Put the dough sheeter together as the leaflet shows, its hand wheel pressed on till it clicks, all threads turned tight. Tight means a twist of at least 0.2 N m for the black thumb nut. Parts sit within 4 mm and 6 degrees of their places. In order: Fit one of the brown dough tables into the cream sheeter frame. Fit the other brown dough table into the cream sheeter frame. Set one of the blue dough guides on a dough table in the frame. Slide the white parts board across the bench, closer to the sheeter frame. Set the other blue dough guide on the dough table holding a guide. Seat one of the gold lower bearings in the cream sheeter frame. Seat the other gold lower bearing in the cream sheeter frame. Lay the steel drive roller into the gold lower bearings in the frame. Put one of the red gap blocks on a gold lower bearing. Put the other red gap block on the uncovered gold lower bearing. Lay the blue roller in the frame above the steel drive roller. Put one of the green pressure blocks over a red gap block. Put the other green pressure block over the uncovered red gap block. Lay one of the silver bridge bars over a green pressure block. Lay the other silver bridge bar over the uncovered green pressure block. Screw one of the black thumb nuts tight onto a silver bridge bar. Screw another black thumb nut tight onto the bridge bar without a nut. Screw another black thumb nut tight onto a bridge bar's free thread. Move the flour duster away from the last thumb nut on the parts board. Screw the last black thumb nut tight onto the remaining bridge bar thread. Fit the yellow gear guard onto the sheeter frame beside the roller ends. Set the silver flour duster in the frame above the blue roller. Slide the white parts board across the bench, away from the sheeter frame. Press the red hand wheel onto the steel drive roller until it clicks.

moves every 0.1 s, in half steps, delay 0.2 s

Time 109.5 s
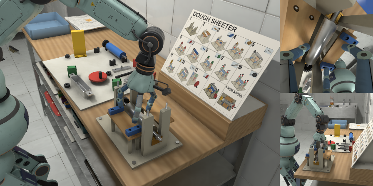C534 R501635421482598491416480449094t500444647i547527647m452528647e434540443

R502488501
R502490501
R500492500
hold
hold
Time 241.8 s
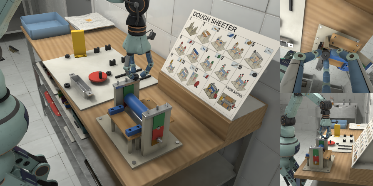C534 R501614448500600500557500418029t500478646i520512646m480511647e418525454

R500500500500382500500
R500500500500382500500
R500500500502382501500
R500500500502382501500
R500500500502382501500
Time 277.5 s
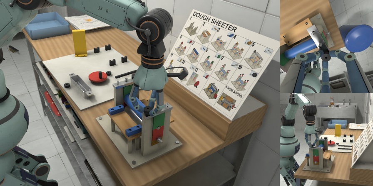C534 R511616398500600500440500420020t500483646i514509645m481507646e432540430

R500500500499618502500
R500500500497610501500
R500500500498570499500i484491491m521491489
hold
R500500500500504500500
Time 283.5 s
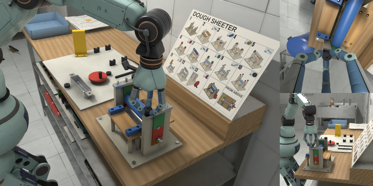C534 R510616398499600500599501513020t500482646i517508646m485507645e432541430

R504498500498618499500
R504498500498616499500
R505500498498618499500m519493490
R505500498498620499500
R503500497498618499500
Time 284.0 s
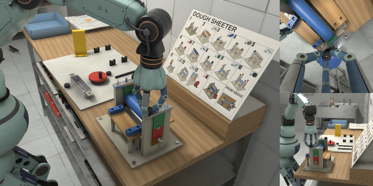C534 R511616398500600500555500417020t500482646i516509646m484507646e432540430

R503500497498618499500
R503500497498618499500i481490489
R503500497497618501500
R501500496497620501500i482489489m521494489
R501500496498618499500
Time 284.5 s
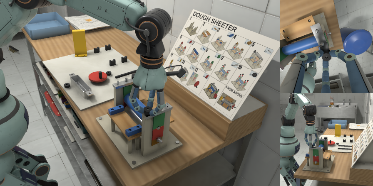C534 R511616398500600500449500414020t500483646i515509646m483507646e432541430

R501500496498620499500
R501500496498618499500
R501500496498610499500
R499500497500568500500
R499500497500524500500i479490488m519489488
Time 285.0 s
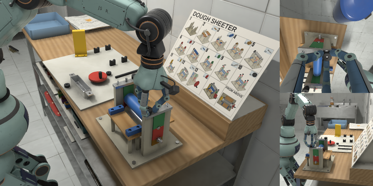C534 R511616398500600500400500505020t500484646i517509646m485510646e432540430

hold
hold
Rt500511494i484493492m515492492
R499498497499500502500t500504498i494497498m505497498
Rt500499500i501500500m499501500
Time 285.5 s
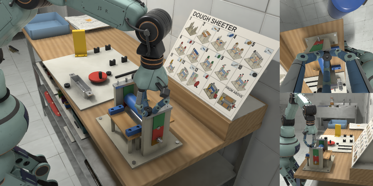C534 R511616398500600500401500516020t500484646i517509646m484510646e431540430

Rt500497500i503501500m498502500
Rt500497500i503502500m498502500
hold
Ri501501500
hold
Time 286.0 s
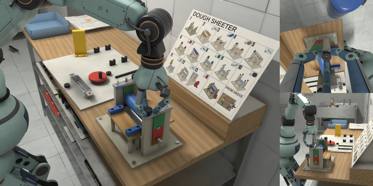C534 R511616397500600500401500516028t500479646i520511647m481512647e432541430

R500500500500492500500
R500492500501450498500
R500484500503406499500
R500488500502388501500
R500496500500382500500t500499500
R500500500500380500500t500498500m500499500
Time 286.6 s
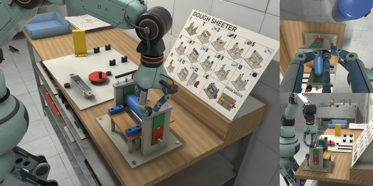C534 R511614397500600500405500470028t500479646i520510647m481512647e431540430

R500500500502380501500i500501500
R500500500502384501500
R500500500503382499500m499500500
R500500500503382499500
R500500500502382501500
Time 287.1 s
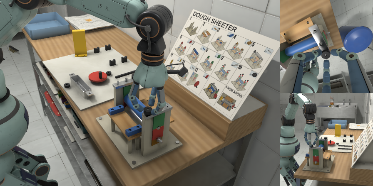C534 R511614397500600500495500400029t500478646i520511647m481512647e431540430

R500500500500380500500
R500500500500382500500
R499500502502384501500
R500500500502382501500
R500500500503382499500
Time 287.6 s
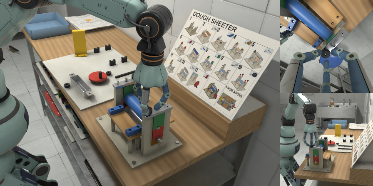C534 R511613398500600500588500452030t500478646i520511647m480512647e431540430

R500500500503380499500
R500500500500382500500
R500502500500382500500
R500508500502382501500
R500516500502390501500t500504500i496498500m504497500
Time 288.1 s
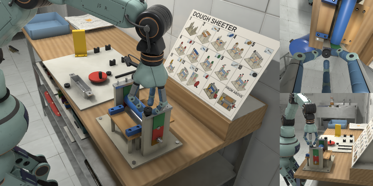C534 R511614398500600500588500547030t500478646i520511647m480512647e431540430

R500512500500432500500
R500504500500476500500t500504500i496497500m504497500
Ri501500500m505498500
Rt500499500m505498500
Rt500505498i492495496m506497497
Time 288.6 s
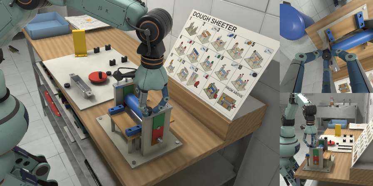C534 R511616398499600500542500591024t500480647i518511647m483509647e432541430

Rt500514494i479487489m516490490
Rt500519491i475485485m522487485
R500500500498508499500
R501500498498546499500t500517491i478486486
R500500500500588500500m520487486
R500500500500608500500
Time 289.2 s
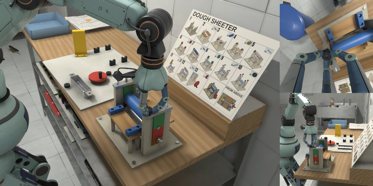C534 R511616398500600499549501587020t500482646i516510646m486509646e432541430

R500500500498612499500t500519490i475485484m522485484
R500498500498612499500t500522488i472483481m525484482
R500498500500612500500t500524486i470482478m527483479
R502498501500612500500
R502498501498610499500
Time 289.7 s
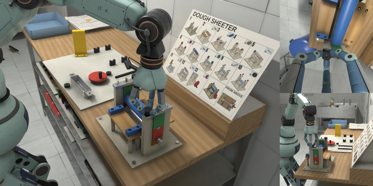C534 R511616397500600500600500506019t500482646i516510646m487509646e431541430

R502498501498612499500i470483479
R502500501497612501500
R504498501497612501500
R504498501498608499500
R504498500499584497500
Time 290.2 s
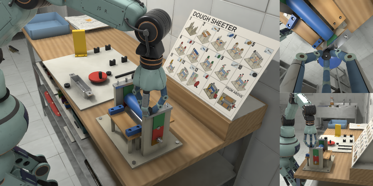C534 R510616397499600500555500417019t500482646i515509646m487508646e432541430

R504498500500562500500
R504498500500550500500
R504498500498546499500i472483479m527482479
R504498500498546499500
R504498500498546499500
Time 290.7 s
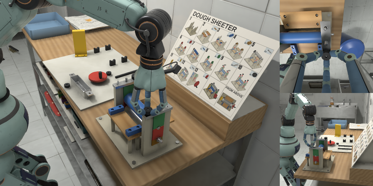C534 R510616398499600500491500400019t500482646i515509646m486508646e431540430

R505498498498546499500
R505498498500546500500
R505498498500546500500
R505498498498546499500m525479479
R505498498498536499500i470486479m524478479
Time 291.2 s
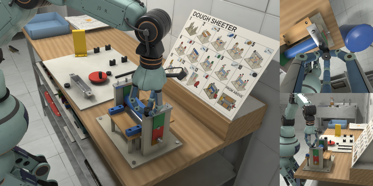C534 R510616398499600501447500415019t500482646i516508646m487510646e432541430

R505498498498522499500
R505498498500516500500t500524485i469488479m523476479
R505498498500516500500
R505498498498516499500
R505498498498516499500
